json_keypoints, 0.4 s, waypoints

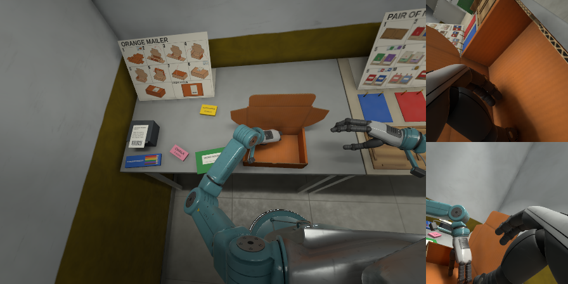R 410 -65 1025, 8 72 -69, 42 60 68, 70, tips 15 7 125, 21 97 126, 4 86 125. L 484 147 838, 25 4 -97, -27 96 -3, 50, tips 15 -15 124, 21 -80 125, 4 -79 125. Base. Camera 149 251 1648, 37 16 -91, 5 -99 -15
{"right": {"points": [400.4, -151.2, 1107.1, 391.3, -91.3, 994.2, 429.3, -37.7, 1055.3], "thumb": [15.5, 7.0, 124.7], "index": [20.8, 97.4, 125.6], "middle": [4.3, 86.2, 125.3]}, "left": {"points": [454.2, 142.1, 954.7, 474.4, 180.6, 837.5, 492.9, 113.5, 839.3], "thumb": [14.7, -15.0, 124.2], "index": [21.0, -79.8, 125.2], "middle": [3.7, -79.5, 125.2]}, "base": [0.0, 0.0, 0.000]}

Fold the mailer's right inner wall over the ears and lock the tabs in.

{"right": {"points": [401.6, -150.4, 1106.7, 396.5, -84.8, 1000.4, 426.3, -42.7, 1048.1], "thumb": [15.5, 16.0, 124.2], "index": [20.8, 88.2, 126.2], "middle": [4.3, 83.6, 124.8]}, "left": {"points": [454.9, 146.5, 946.2, 473.5, 188.9, 828.5, 494.4, 112.3, 831.1], "thumb": [14.6, -5.8, 124.4], "index": [21.0, -79.5, 125.2], "middle": [3.8, -79.5, 125.2]}}
